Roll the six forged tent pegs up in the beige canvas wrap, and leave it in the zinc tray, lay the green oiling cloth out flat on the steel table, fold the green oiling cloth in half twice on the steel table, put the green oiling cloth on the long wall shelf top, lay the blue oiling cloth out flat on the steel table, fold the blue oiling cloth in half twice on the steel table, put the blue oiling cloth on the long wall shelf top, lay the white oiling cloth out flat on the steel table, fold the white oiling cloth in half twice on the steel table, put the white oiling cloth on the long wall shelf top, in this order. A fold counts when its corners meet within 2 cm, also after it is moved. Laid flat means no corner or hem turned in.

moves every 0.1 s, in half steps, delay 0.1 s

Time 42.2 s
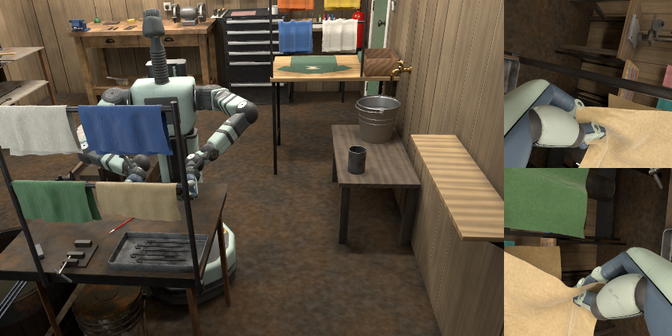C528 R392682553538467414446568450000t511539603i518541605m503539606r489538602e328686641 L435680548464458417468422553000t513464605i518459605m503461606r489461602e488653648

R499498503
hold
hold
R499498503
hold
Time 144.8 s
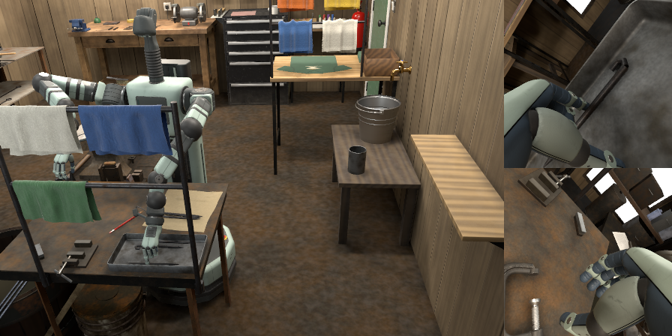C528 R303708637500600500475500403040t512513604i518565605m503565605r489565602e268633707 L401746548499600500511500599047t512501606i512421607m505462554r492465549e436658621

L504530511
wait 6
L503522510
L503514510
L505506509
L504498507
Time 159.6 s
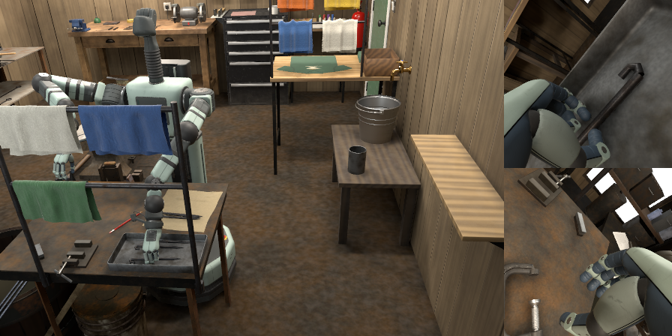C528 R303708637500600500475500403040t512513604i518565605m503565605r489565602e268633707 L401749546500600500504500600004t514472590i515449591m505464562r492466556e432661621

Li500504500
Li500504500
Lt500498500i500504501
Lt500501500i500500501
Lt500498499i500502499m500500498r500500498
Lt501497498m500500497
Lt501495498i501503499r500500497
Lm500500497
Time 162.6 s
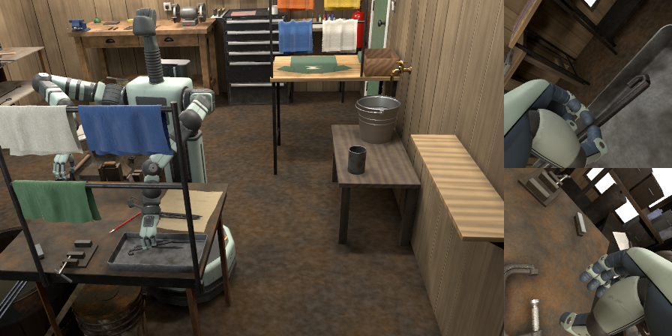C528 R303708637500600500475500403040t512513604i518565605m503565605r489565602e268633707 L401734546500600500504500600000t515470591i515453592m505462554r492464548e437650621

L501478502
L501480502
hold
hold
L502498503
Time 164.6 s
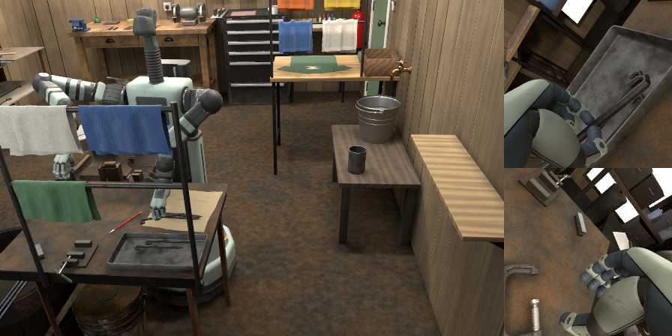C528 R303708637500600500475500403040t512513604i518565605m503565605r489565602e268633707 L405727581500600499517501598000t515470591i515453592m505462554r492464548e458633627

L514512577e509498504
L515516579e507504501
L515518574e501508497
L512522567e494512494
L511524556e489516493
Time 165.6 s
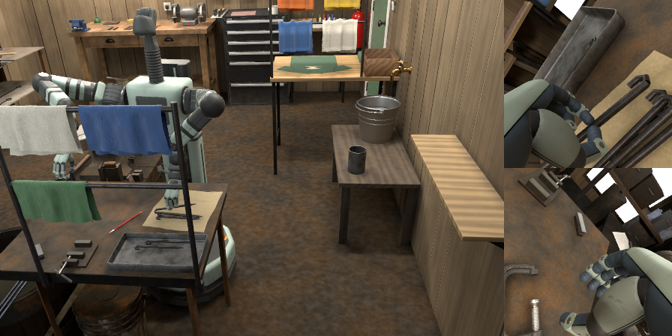C528 R303708637500600500475500403040t512513604i518565605m503565605r489565602e268633707 L411738610499600500517500598000t515470591i515453592m505462554r492464548e458638625

L501522502
L501518502
L503516501
L504516500
L505514502
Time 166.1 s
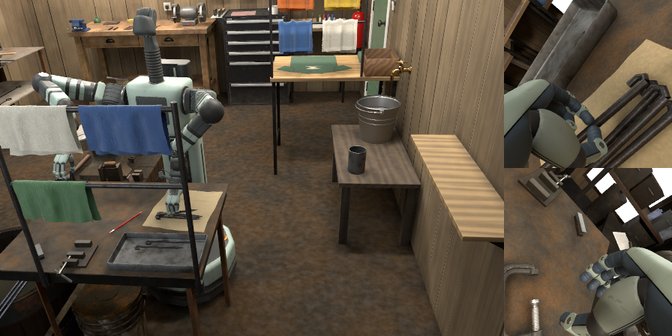C528 R303708637500600500475500403040t512513604i518565605m503565605r489565602e268633707 L411744610499600500517500598000t515470591i515453592m505462554r492464548e458642624

L505512502
L505508502
L504504500
L504502500
hold
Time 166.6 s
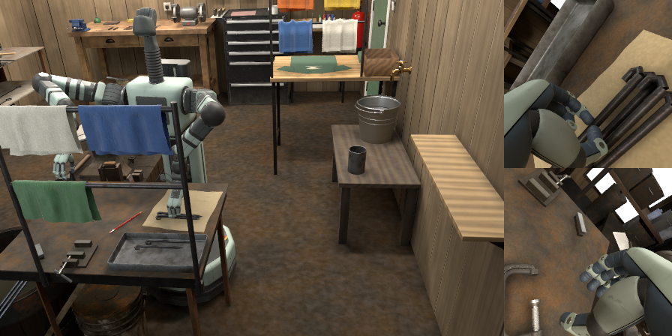C528 R303708637500600500475500403040t512513604i518565605m503565605r489565602e268633707 L412746609499600500517500598000t515470591i515453592m505462554r492464548e459644624

hold
hold
Lt500498499i501503498
Lt499500500i500501500
Lt500501500i500499500
hold
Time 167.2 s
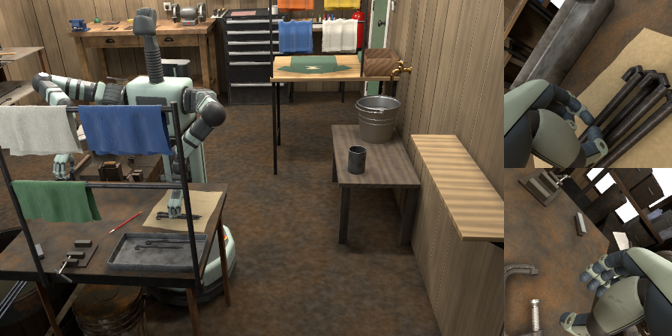C528 R303708637500600500475500403040t512513604i518565605m503565605r489565602e268633707 L412747609499600500517500598000t515471591i515453592m505462554r492464548e459644624

Lt500502500i499496500m500500502r500501502
Lt500504500i499495500m500501504r500501504
Lt500503500r500502505
Lm500500505r500501504
Lm500500505r500501503
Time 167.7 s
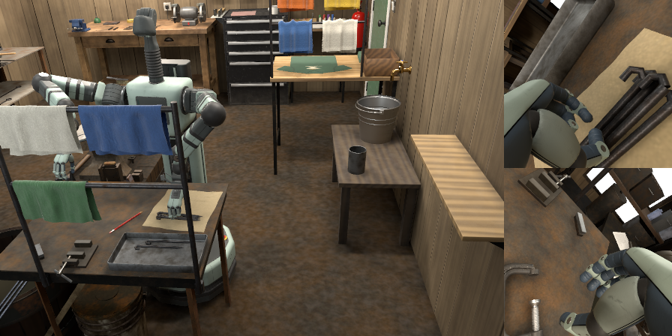C528 R303708637500600500475500403040t512513604i518565605m503565605r489565602e268633707 L412747609499600500517500598006t515474591i515448592m505463558r492466552e459644624

Lm500500502r500500502
Lm500500502r500500502
hold
hold
L501494502
L501488502
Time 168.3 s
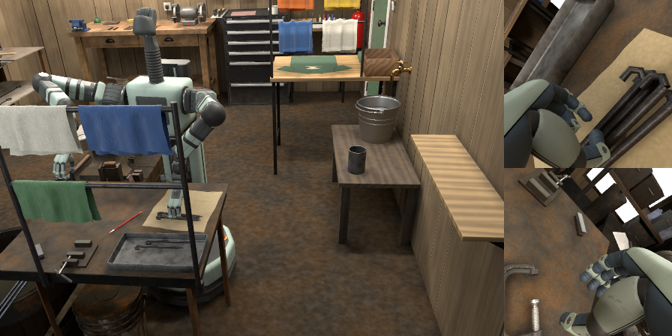C528 R303708637500600500475500403040t512513604i518565605m503565605r489565602e268633707 L412746609499600500517500598006t515474591i515448592m505464562r492466556e459644624

L501478502499500498500
L501472502
L498466501
L500466500
L499472494
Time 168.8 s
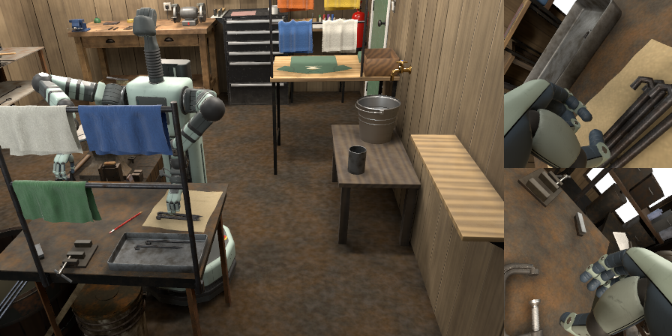C528 R303708637500600500475500403040t512513604i518565605m503565605r489565602e268633707 L412739609500600500517500598006t515474591i515448592m505463562r492466556e459638625

L495480487500498500500
L490484471e494494501
L485484453500496500500e496496500
L482486439500496500500e490498499
L477488430500496500500e484502495
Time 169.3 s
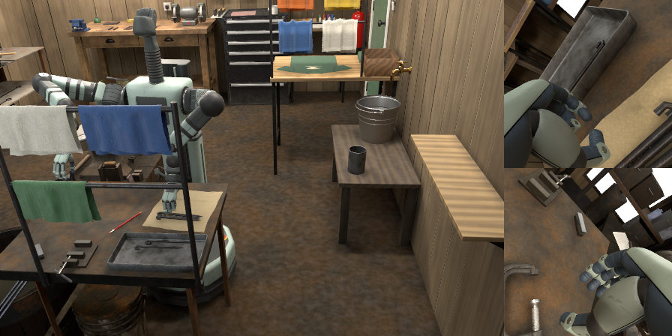C528 R303708637500600500475500403040t512513604i518565605m503565605r489565602e268633707 L409735599500600500515500599006t515474591i515448592m505463562r492466556e458635626

L478490425500496500500
L481492421500496500500
L483494422
L485496426500496500500
L491502427503496501500
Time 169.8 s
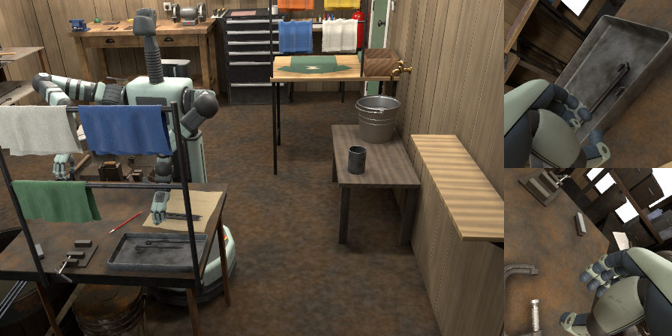C528 R303708637500600500475500403040t512513604i518565605m503565605r489565602e268633707 L403733579501600501512499599006t515474591i515448592m505463562r492466556e451637624

L494508428507498501500
L495514443509500500500
L497518458506502499500
L499520478
L501522490500500500500
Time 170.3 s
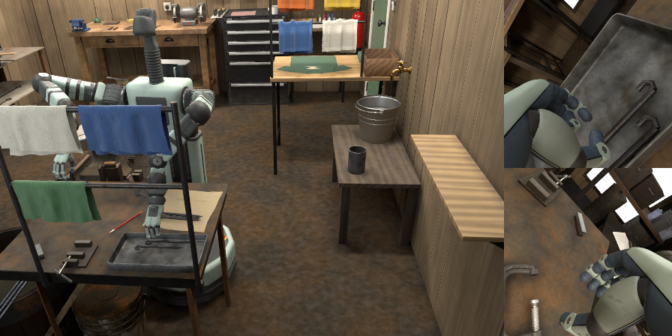C528 R303708637500600500475500403040t512513604i518565605m503565605r489565602e268633707 L401737565501600507512493599006t515474591i515447592m505463562r492466556e445643622

L502522496
L502524499
L502524499
L502522499
L500514500
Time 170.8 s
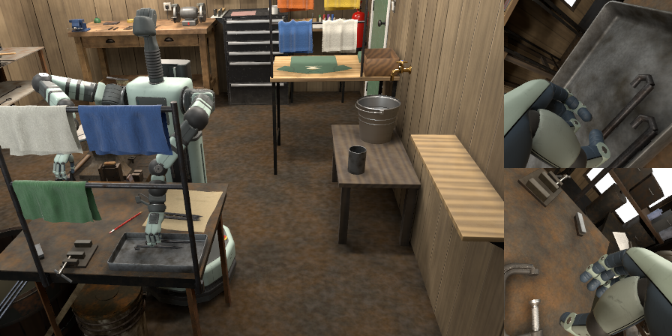C528 R303708637500600500475500403040t512513604i518565605m503565605r489565602e268633707 L401744564501600507511493599006t515474591i515447592m505463562r492466556e443648621

L501508502
L502504503
hold
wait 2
L503500501
L503502501
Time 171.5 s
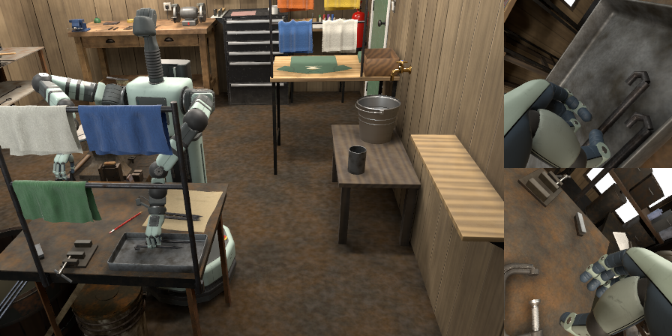C528 R303708637500600500475500403040t512513604i518565605m503565605r489565602e268633707 L401745564501600506511493599006t515474591i515447592m505463562r492466556e442649621

L503508501
L503512501
L503512501498500501500
L503510501496500500500
L502510499496500500500
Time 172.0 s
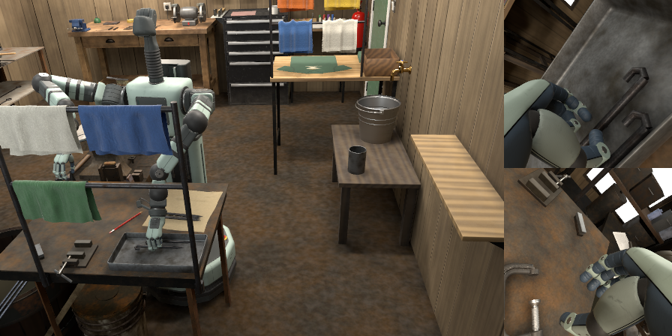C528 R303708637500600500475500403040t512513604i518565605m503565605r489565602e268633707 L401748563501600506511494599006t515474591i515447592m505463562r492466556e442651621

L500508496494500501500
L501504493494500501500
L501504493494500501500
L500502496496500500500i500499500
L501502497
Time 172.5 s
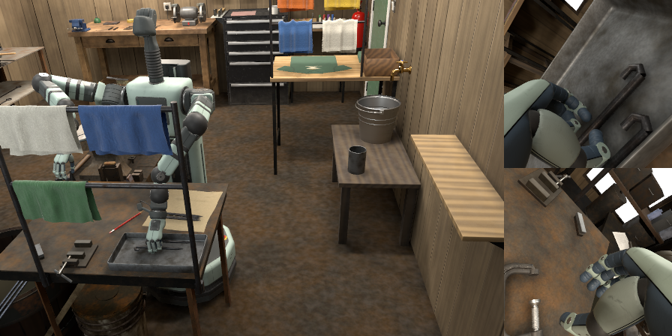C528 R303708637500600500475500403040t512513604i518565605m503565605r489565602e268633707 L401749562500600501511499599006t515474591i515449591m505463562r492466556e442652621

hold
Lt500499500
hold
Li500499501
hold
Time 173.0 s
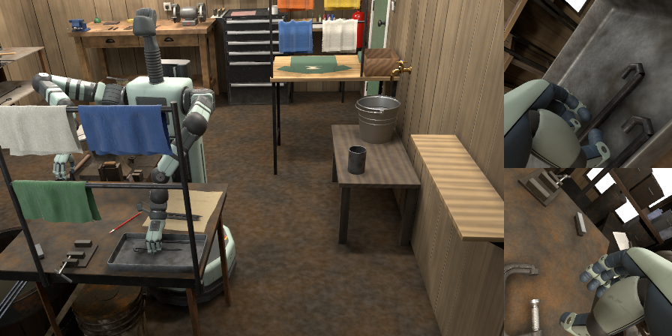C528 R303708637500600500475500403040t512513604i518565605m503565605r489565602e268633707 L401749561500600500511500599006t515473590i515448591m505463562r492466556e441653621

Lt500498500i500502501
Lt500496500i500504501
Li500504501
Lt500497500i500504500
Lt500502500i500501500
Lt500499499i500502499m500500499r500500499
Lt500497498i500503499m500500497r500500497
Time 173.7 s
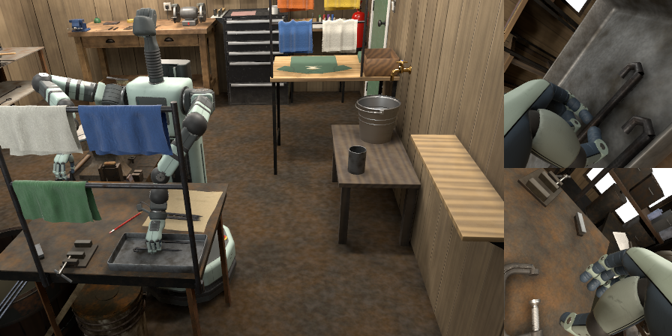C528 R303708637500600500475500403040t512513604i518565605m503565605r489565602e268633707 L401749561500600500511500599001t515471590i515452591m505463562r492466555e441653621

hold
Lt500496498m500500497r500500498
Li501503499m500500497r500500498
Lr500500498
Lt501497499m500500497r500500498
Li500503499r500500498
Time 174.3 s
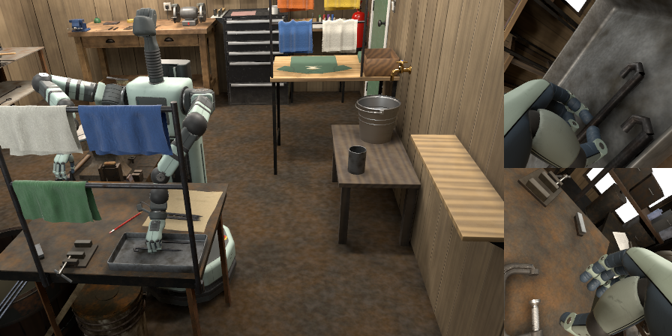C528 R303708637500600500475500403040t512513604i518565605m503565605r489565602e268633707 L401749561500600500511500599000t514470590i516453591m506463557r492466551e441653621

hold
L502496503
L502488503m500499499r500499499
L503482501
L500478500
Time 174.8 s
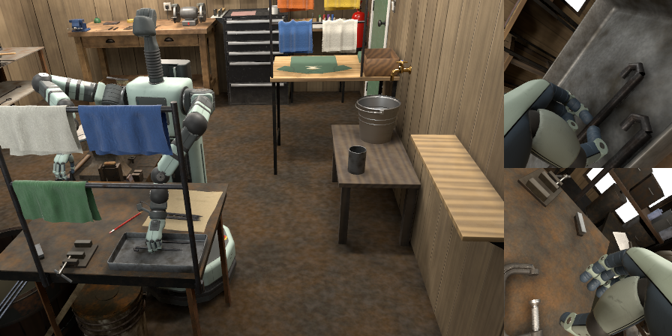C528 R303708637500600500475500403040t512513604i518565605m503565605r489565602e268633707 L401749561500600500511500599000t515470590i515453591m506463555r492466549e442652621

L500476500e507494501
L501478502
L503480501
L501478502
L501478502
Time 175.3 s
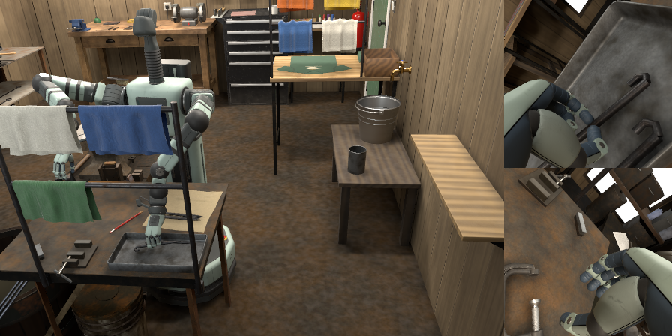C528 R303708637500600500475500403040t512513604i518565605m503565605r489565602e268633707 L401743561500600500511500599000t515470590i515453591m506462554r492465549e444648621

L501480502
L501480502
L501478502
L501480502
L501480502
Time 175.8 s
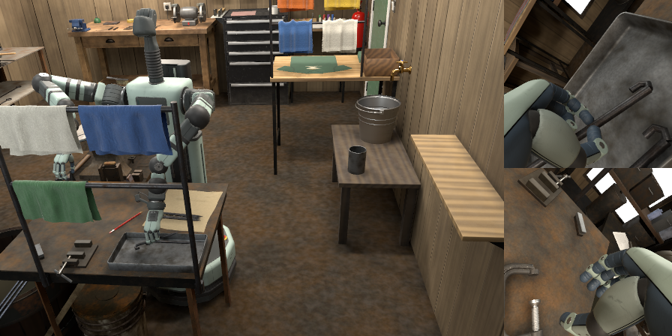C528 R303708637500600500475500403040t512513604i518565605m503565605r489565602e268633707 L401738561500600500511500599000t515470590i515453591m506462554r492465549e445645622

L503480501
L503478501
L501480502
L501480502
L502480503
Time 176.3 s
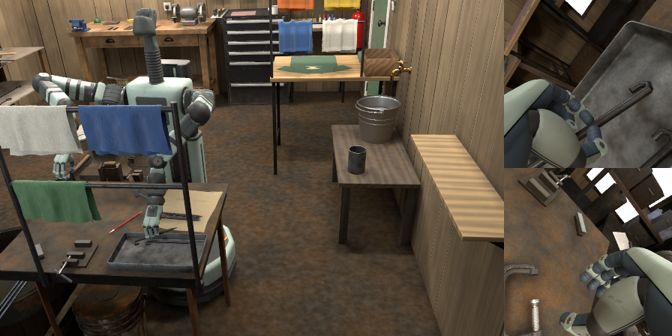C528 R303708637500600500475500403040t512513604i518565605m503565605r489565602e268633707 L401733561500600500511500599000t515470590i515453591m506462554r492465549e446641622

L501480502
L501484502
hold
L501496502
hold
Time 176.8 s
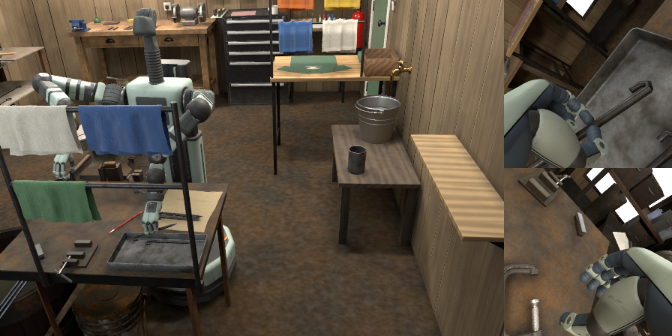C528 R303708637500600500475500403040t512513604i518565605m503565605r489565602e268633707 L401730561500600500511500599000t515470590i515453591m506462554r492465549e446639623

hold
L502496503
L502494508
L503490517
L503484526
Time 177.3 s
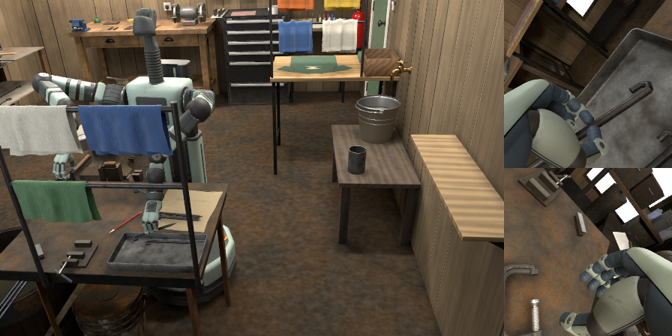C528 R303708637500600500475500403040t512513604i518565605m503565605r489565602e268633707 L401729562500600500511500599000t515470590i515453591m506462554r492465549e447638623

L506484538498502501500
L508490551500504500500
L507494558500508500500
L508496562500508500500
L509498564501508502500e530492508
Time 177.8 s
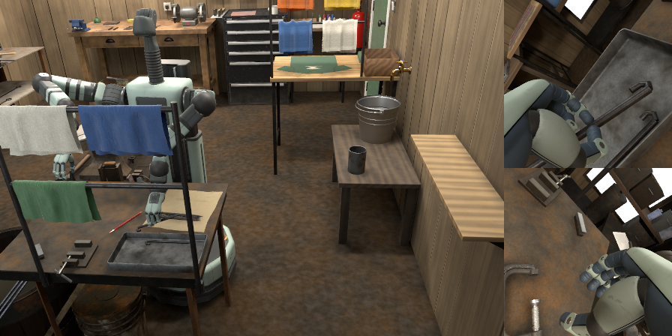C528 R303708637500600500475500403040t512513604i518565605m503565605r489565602e268633707 L402727574500600500515500599000t515470590i515453591m506462554r492465549e453633626

L511500565i501504498r500499499e529496507
L515504567500504500500
L518508573
L522512575500502500500
L525512576500502500500
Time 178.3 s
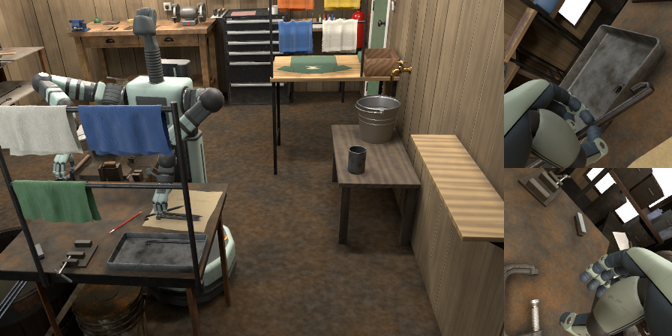C528 R303708637500600500475500403040t512513604i518565605m503565605r489565602e268633707 L406728590500600500519500598000t515470590i516453591m506462554r492464548e459632627

L524516571500504500500
L526518566
L523520556
L519520546502502499500e512522498
L513522534e511526496
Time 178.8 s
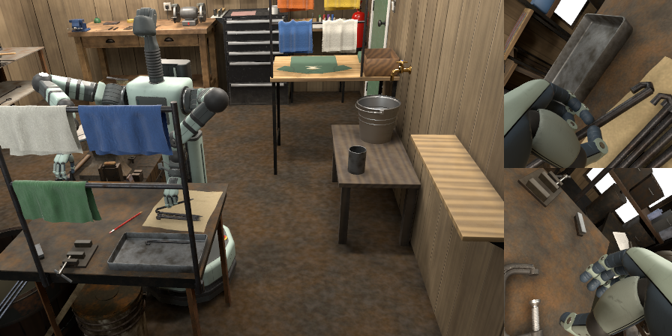C528 R303708637500600500475500403040t512513604i518565605m503565605r489565602e268633707 L412732608500600499521501598000t515470590i516453591m506462554r492464548e462633628

L508522518500502500500e507522496
L505522509
L502524503
L501524502
L501520502
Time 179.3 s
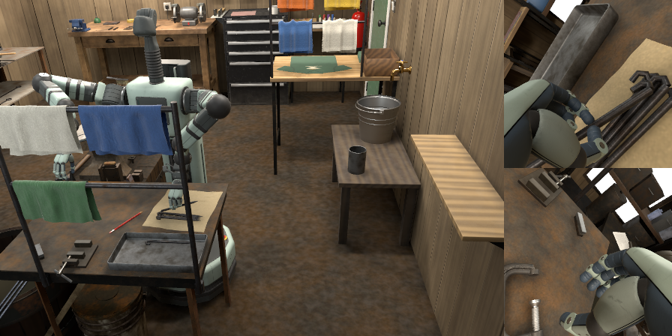C528 R303708637500600500475500403040t512513604i518565605m503565605r489565602e268633707 L414739612500600500522500598000t515470590i516453591m506462554r492464548e464639627

L501516502
L503514501
L504514500
L505512502
L505508502
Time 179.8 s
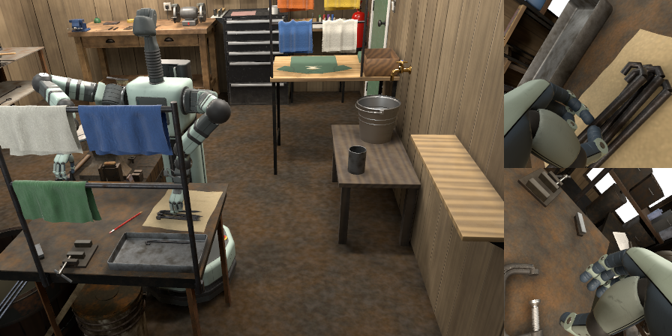C528 R303708637500600500475500403040t512513604i518565605m503565605r489565602e268633707 L414744612500600500522500598000t515470590i516453591m506462554r492464548e464643626

L504504500500502500500
L504502500
hold
hold
hold
